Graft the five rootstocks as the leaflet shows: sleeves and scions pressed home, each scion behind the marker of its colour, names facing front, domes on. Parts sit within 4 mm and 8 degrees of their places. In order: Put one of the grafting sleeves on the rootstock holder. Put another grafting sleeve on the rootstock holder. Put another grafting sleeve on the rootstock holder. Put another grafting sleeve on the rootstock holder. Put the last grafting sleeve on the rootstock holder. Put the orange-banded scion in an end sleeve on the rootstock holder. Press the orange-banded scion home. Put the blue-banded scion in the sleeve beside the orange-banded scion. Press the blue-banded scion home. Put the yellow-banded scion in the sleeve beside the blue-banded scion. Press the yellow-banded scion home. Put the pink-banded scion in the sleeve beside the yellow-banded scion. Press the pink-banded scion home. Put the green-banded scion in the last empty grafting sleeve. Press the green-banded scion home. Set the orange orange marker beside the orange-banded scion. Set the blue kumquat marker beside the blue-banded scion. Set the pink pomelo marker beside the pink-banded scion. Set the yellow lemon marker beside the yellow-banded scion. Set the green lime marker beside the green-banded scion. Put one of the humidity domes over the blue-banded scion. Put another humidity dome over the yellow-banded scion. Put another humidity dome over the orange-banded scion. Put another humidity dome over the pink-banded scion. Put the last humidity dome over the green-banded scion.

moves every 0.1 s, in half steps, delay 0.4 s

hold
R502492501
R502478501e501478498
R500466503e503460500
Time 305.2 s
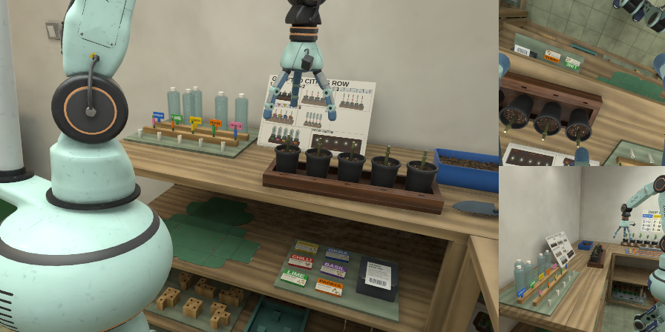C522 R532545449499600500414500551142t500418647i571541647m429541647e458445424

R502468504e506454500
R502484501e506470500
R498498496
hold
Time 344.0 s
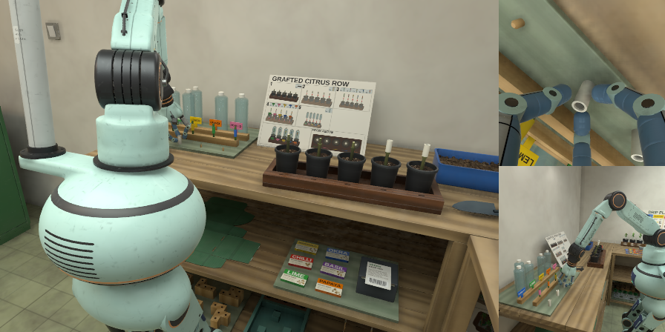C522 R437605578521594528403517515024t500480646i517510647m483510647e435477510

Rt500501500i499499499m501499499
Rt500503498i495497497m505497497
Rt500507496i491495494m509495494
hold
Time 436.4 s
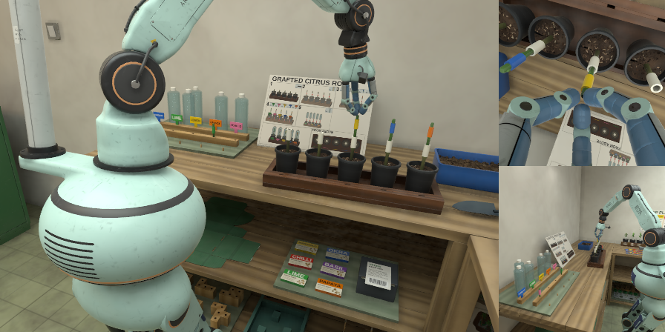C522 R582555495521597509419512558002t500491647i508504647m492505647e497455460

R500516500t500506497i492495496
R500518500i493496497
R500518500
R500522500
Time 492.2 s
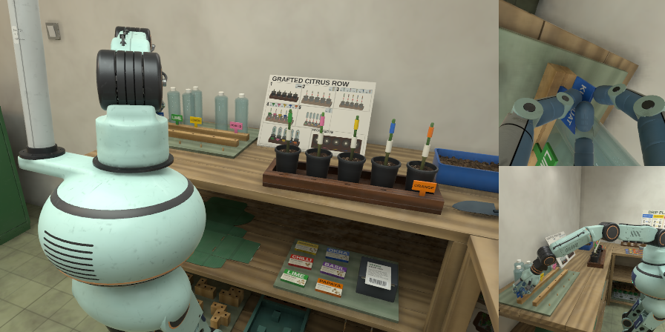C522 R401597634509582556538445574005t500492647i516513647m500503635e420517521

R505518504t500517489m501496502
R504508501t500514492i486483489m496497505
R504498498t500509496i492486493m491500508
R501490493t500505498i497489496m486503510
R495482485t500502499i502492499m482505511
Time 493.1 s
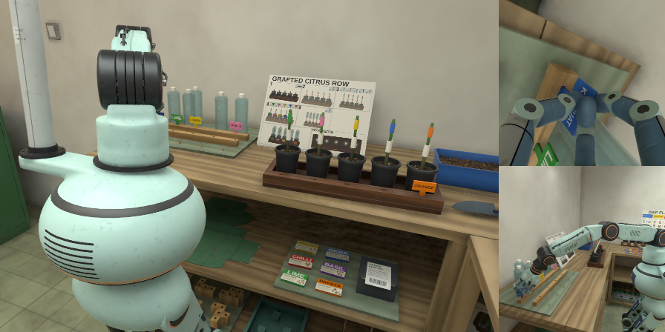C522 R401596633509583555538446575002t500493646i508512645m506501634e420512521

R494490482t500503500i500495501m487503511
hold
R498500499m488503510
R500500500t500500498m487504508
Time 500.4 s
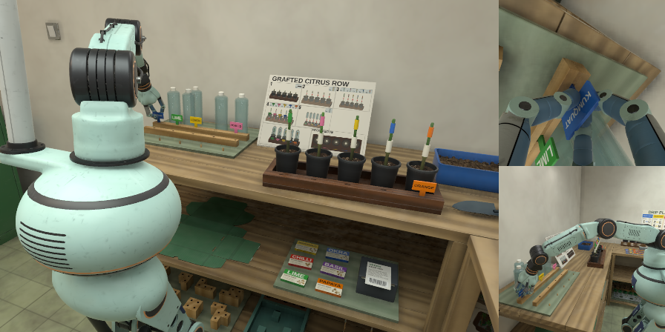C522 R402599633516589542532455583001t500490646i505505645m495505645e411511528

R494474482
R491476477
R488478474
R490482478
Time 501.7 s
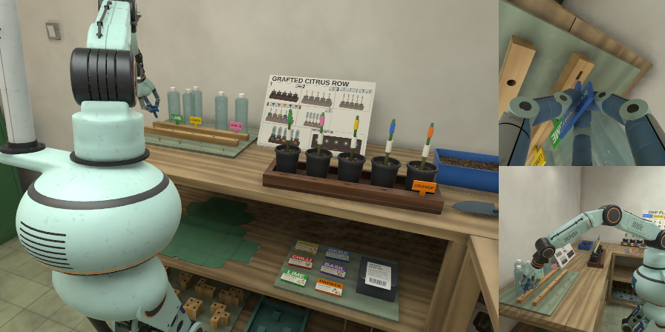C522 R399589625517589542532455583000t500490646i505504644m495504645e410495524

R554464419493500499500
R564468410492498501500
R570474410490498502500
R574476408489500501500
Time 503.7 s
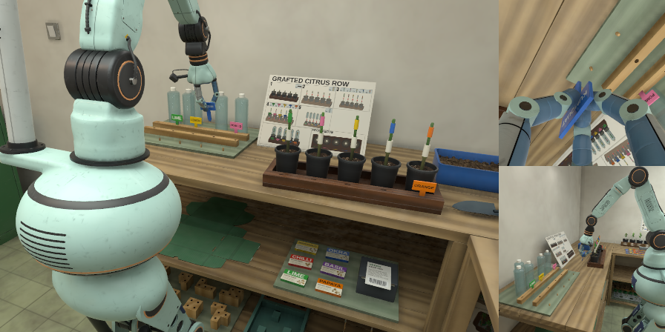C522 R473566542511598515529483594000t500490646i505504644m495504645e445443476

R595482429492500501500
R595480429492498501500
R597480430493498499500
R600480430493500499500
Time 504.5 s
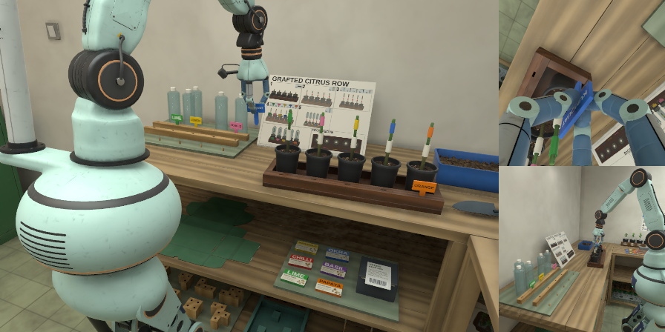C522 R514559511507600505528493596000t500490646i505504644m495504645e457442466

R605502440
R605508443497500500500
R605518445497500500500
R607528450497500500500
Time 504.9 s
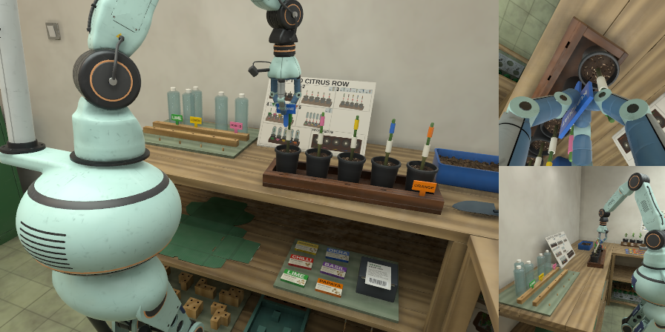C522 R535557497505600501528497596000t500490646i505504644m495504645e468446464

R604536455497500500500
R602544458497500500500
R598552463
R598558466500500500500
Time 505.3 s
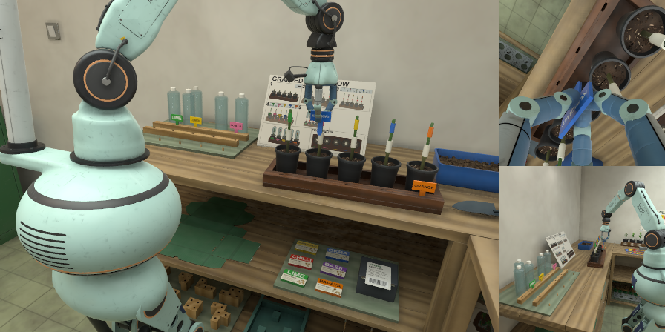C522 R558560485503600500528499596000t500490646i505504644m495504645e484455462

R596564469
R586568474
R572568478498500499500
R554562486
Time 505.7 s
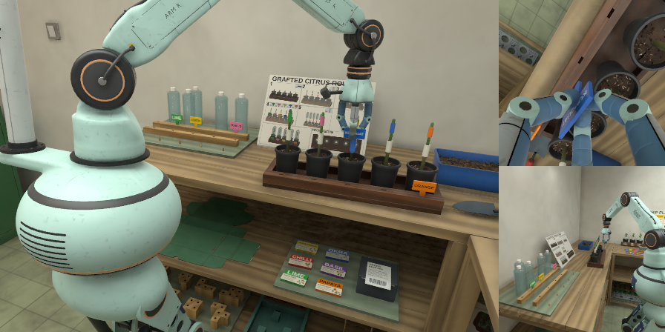C522 R580571477501600499528501596000t500490646i505504644m495504645e502472460

R535552493
R518538497
R508520499501500498500
hold
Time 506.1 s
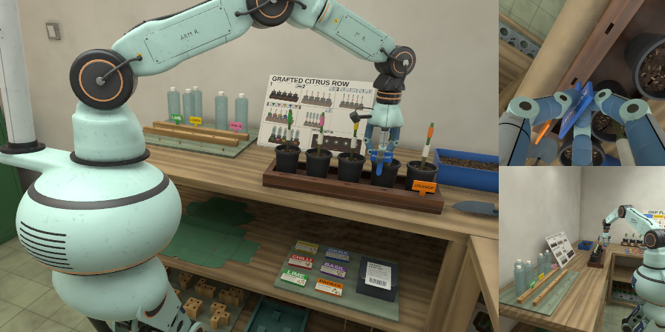C522 R596585472501600499528501596000t500490646i505504644m495504645e515493458

hold
hold
R499504502
R499508502
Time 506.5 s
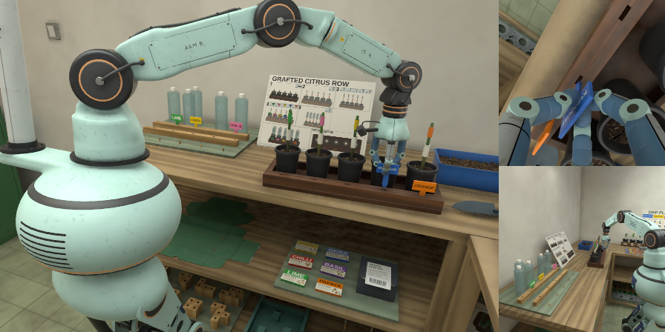C522 R599590471501600499528501596000t500490646i505504644m495504645e517499457

R497510500
R497512500
R500512500
R502512501
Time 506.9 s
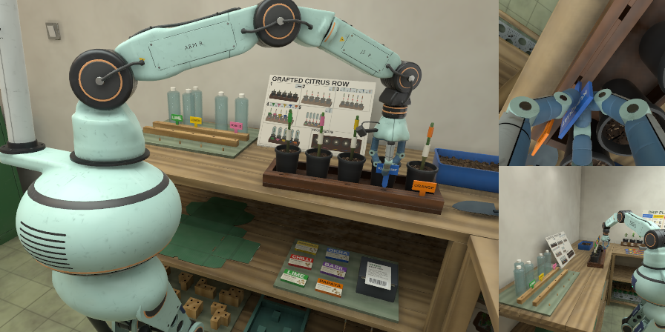C522 R598591471501600499528500596000t500490646i505504644m495504645e517499458

R500512500
R500510500
R500510500
R500512500
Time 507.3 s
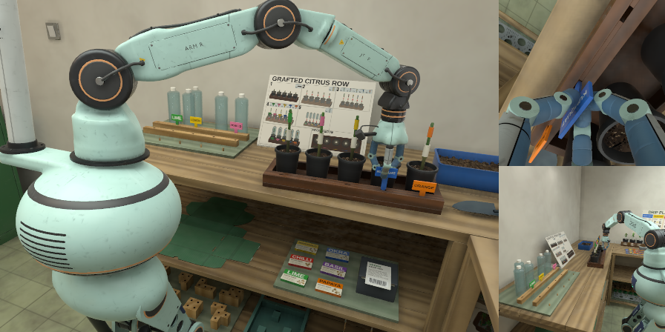C522 R598594472501600499528500596000t500490646i505504644m495504645e517500458

R500512500
R502510501
R502510501
R500512500
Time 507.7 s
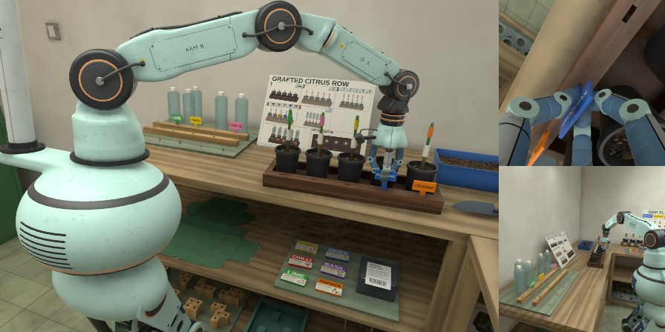C522 R598596472501600499528501596000t500490646i505504644m495504645e518502458

R500512500
hold
hold
hold
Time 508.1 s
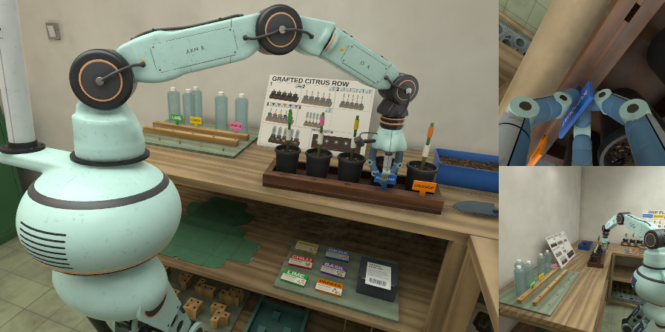C522 R598598472501600499528501596000t500490646i505504644m495504645e518503458

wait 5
Rt500513493i487492491m513492491
Rt500501499i499499499m501499499
Rt500498500i502501500m498501500
Rt500496500i503502500m497502500
Ri503502500m497502500
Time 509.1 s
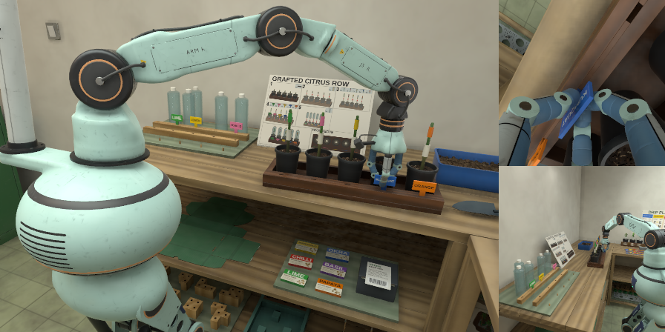C522 R598599472501600499528501596000t500489646i505504644m495504645e518504458

hold
Ri503501500m497501500
Ri503501501m497502501
R500492500t500493500i509504501m491505501
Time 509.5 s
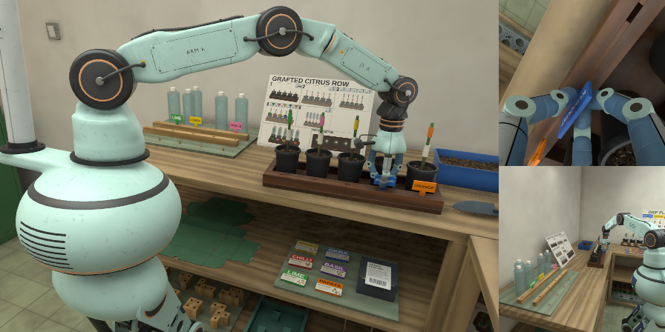C522 R598599472501600499528501596007t500485647i508506645m492505645e518504458

R500478500
R494458500i507504501
R483438501
R470420504503500500500
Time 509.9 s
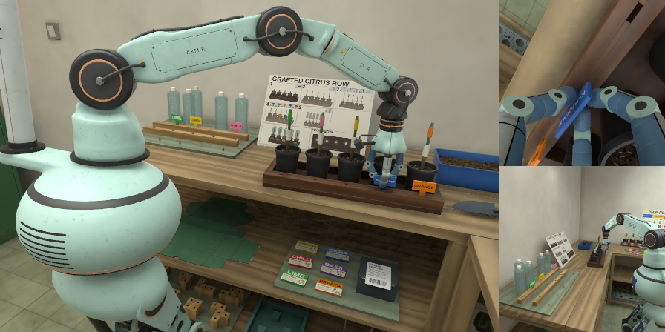C522 R598599472501600499528500596014t500484647i512507645m488507646e518503458

R455412506m499500501
R446408511503502500500
R438410520504502501500
R431416528504502501500
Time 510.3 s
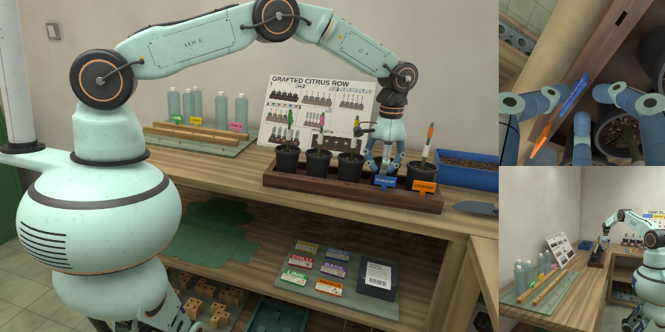C522 R595586472502600500528499596027t500478647i518511646m482511646e514492458

R429424536
R428434549503502503500
R426444561504502501500
R429458570504502501500
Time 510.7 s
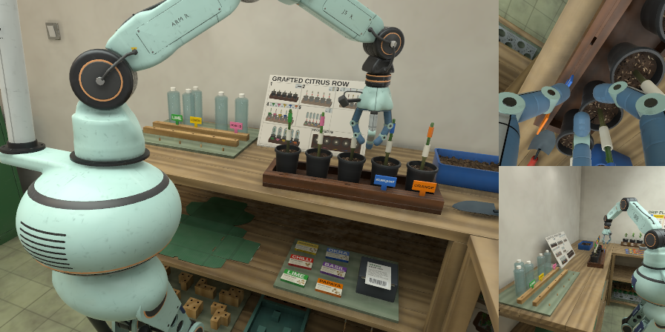C522 R582567476503600503529497596028t500478647i518511646m481511647e501470459

R429468579504502501500
R431478583506502502500
R434484586
R436492590504500501500
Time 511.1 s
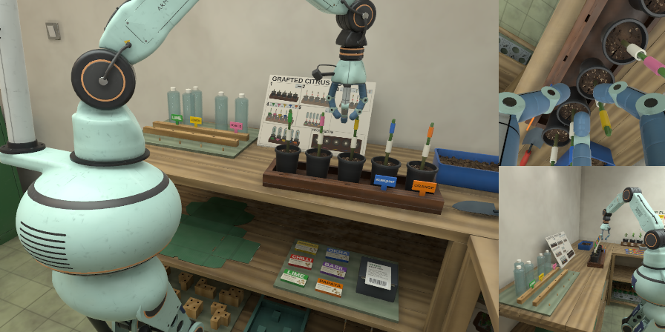C522 R566554488503600505530494595028t500478647i518511646m481511647e487457462

R439498592506502500500
R437502594506502500500
R439506592506502500500
R440508591506502500500
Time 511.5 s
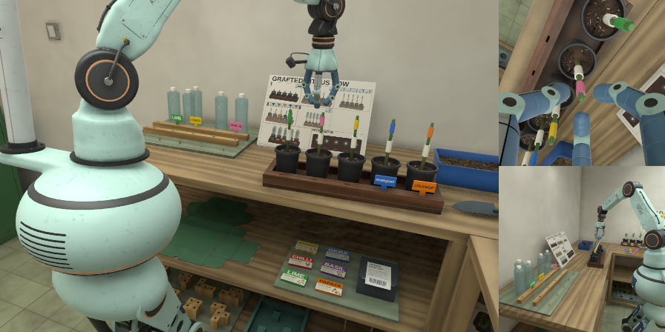C522 R551551506503600508531491595028t500478647i518511646m481511647e478452467

R439510592506502500500
R437514591
R439518590506500500500
R437522588506500500500
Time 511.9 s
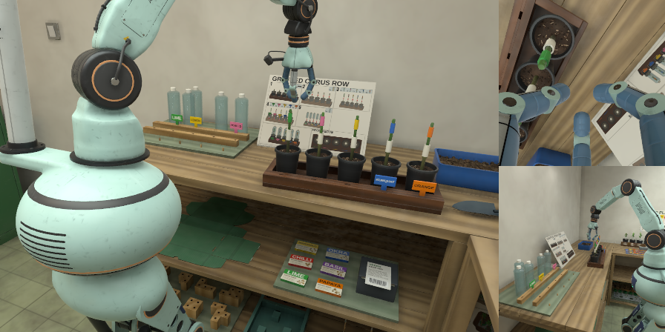C522 R538552527505599511533488594028t500478647i518511646m481511647e472451474

R438526587506502500500
R440530585
R441534587506500500500
R441538587
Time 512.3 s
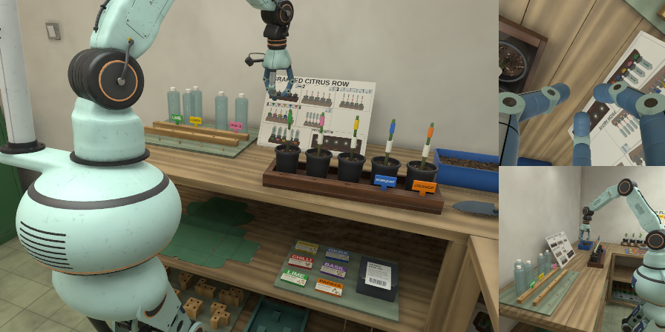C522 R524556546505599514534485593028t500478647i518511646m481511647e467453482

R442542585504502498500
R444546584
R445548582503500500500
R448552582503500500500
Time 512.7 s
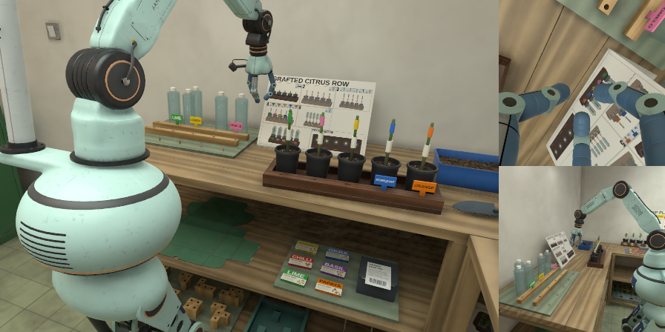C522 R510563565506598516534483592028t500478647i518511646m481511647e464459492

R456554576504500498500
R461554567
R470550553503500500500
R480544538
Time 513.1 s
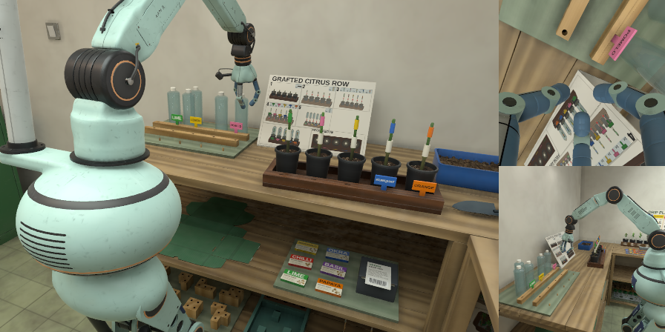C522 R498573583507598517535481592028t500478647i518511646m481511647e461469504

R490536523
R496524510
R499510504
hold
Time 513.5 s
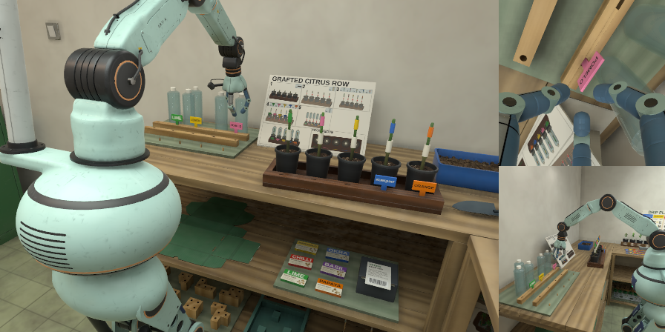C522 R492584595507598518535480592028t500478647i518511646m481511647e460480513

hold
hold
R503510503t500502499i498499499m503498498
R503522508t500507498i493496497m509495496
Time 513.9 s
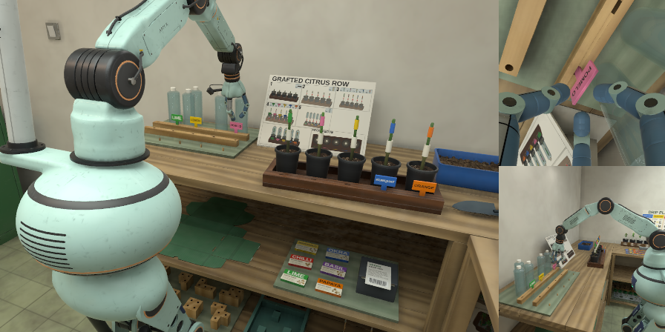C522 R491588597507598519535480591028t500478647i518511646m481511647e460483515

R504534511t500503499i497498499m504498498
R504538511t500507497i492495496m509495496
R505536507t500497501i503502502m496503502
R502530504
R500522500
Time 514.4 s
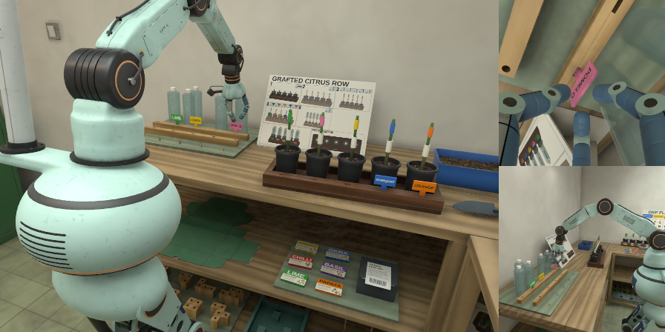C522 R491591598507598519535480591019t500482645i515509645m485508645e460486516

R500514500t500498501
R500508500
hold
hold
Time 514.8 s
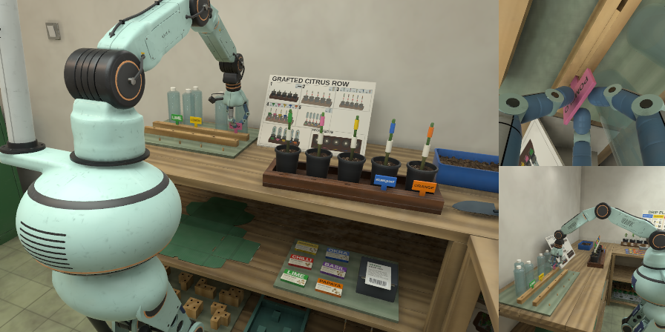C522 R492598599507598519535480591021t500481646i516509646m484509646e461491518

R500500500t500505500i496498500m503498500
hold
Ri496497500
Rt500505500i496497500m503498500
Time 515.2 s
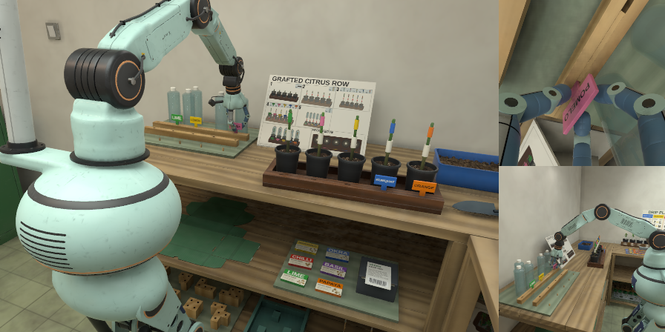C522 R492599599507598519535480591024t500479646i517510646m483510646e461492519

Ri496497500m503498500
Rt500504500i496498500m503498500
Rt500505500i496498500m504498500
Rt500501500i496497500m504498500
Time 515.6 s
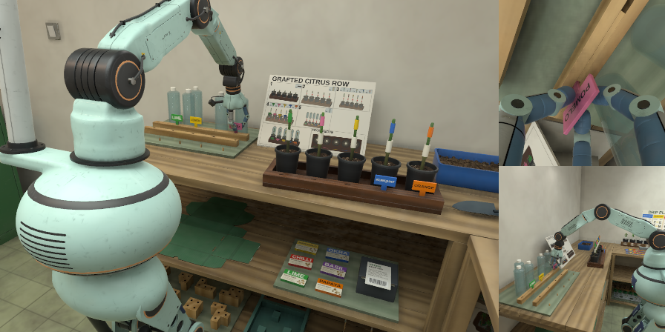C522 R492599599507598519535480591015t500485646i513508646m486509646e461492519

Rt500499500i500499500m504497500
Rm504497500
Rm504497500
Rm505497500
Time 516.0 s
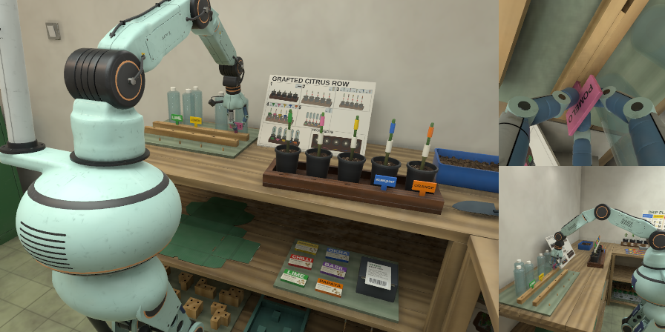C522 R492599599507598519535480591008t500489647i510506647m489507647e461492519

Rt500502499i498499499m502498499
Rt500509496i489494494m510494493
Rt500516491i481489487m517489486
Rt500520489i477487483m522486482
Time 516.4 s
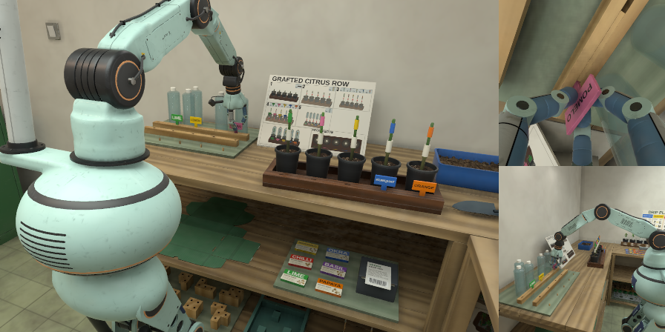C522 R492599599507598519535480591006t500486647i510506647m493505647e461492519

Rm521487483
R500494500
R500488500
R498480499
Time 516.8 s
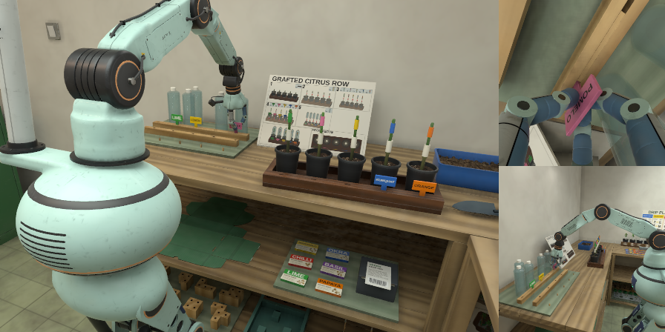C522 R492600599507598519535480591000t500489646i506504645m495504646e461492519

R498476496
R497472492
R495470488
R495470485
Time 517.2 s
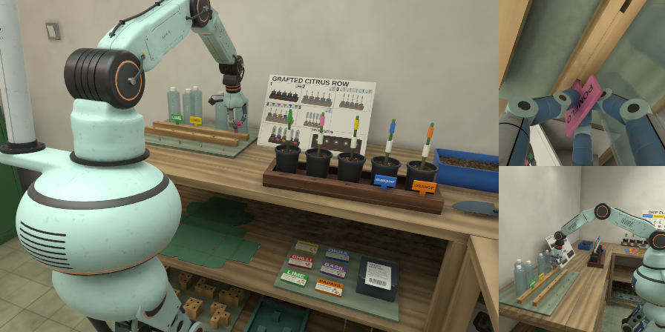C522 R492597599507598519535480591000t500489646i506504645m495504646e461490518

R495478488
hold
hold
R500500500
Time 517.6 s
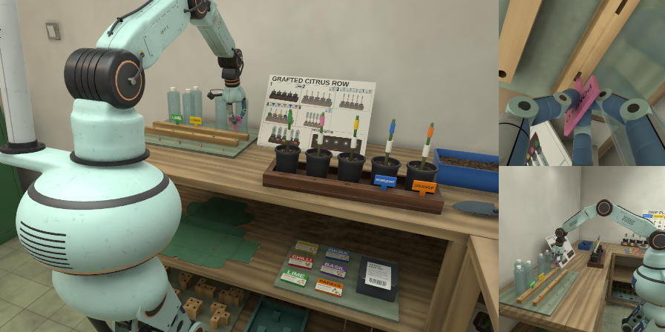C522 R491591596508598519535479591000t500489646i506504645m495504645e460484515

hold
R501498498
R501486496
R502472489
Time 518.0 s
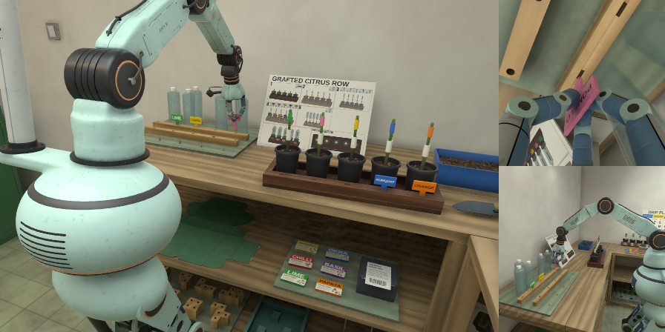C522 R491590596507598519535480591000t500489646i506504645m495504645e460483515

R509456474
R521444460
R531440445497500500500
R542438433
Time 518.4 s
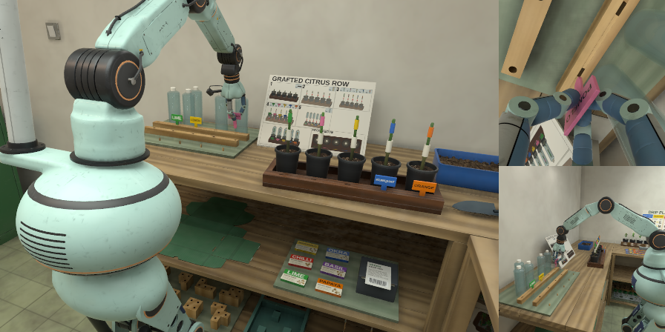C522 R491586594507598519535479591000t500489646i506504645m495504645e460480513

R546440429497498500500
R550442427496498502500
R553446427
R557448425496500502500
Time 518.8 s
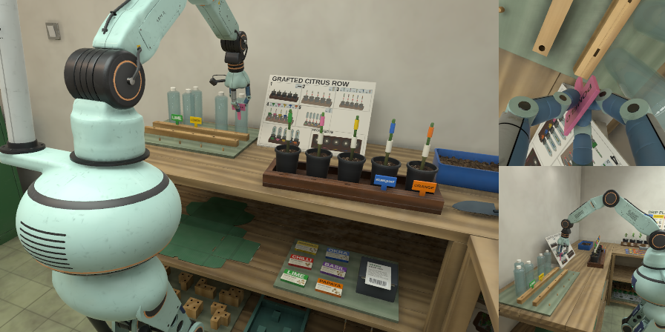C522 R498574583508598519535480592000t500489646i506504645m495504645e461468504

R557452425494498500500
R558456423
R561460423496498502500
R559464422
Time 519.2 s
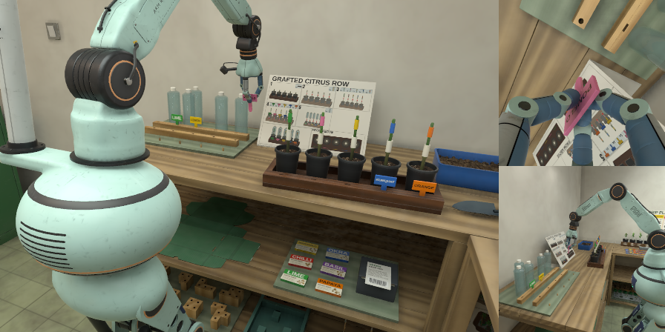C522 R509562567506598517534482592000t500489646i506504645m495504645e463459492

R558466421494500500500
R555468418494500500500
R552470413494498500500
R546474410496498502500
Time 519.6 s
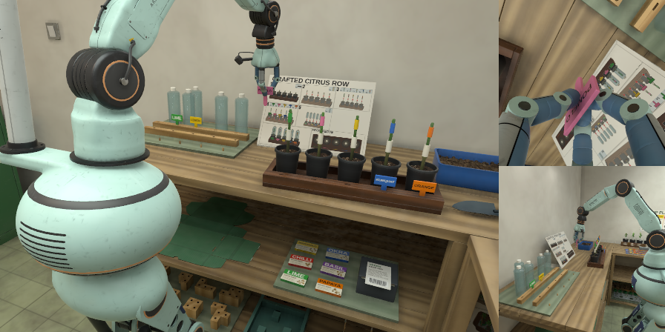C522 R522553550505599515533484593000t500489646i506504645m495504645e466453483

R543478408496498502500
R541486406494498500500
R541498403494498500500
R538512406496498502500
